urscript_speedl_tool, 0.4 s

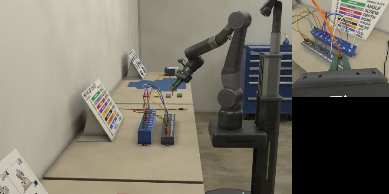R 155 467 2020, -67 67 -31, -48 -7 88, 12. Base. Camera 1487, -1 25 97, 100 2 0

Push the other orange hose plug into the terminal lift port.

speedl(in_tool([-0.152, -0.069, 0.147, -0.31, 0.25, 0.43]), a=5)
rq_move(255)
set_base([0.000, 0.000, 0.000])
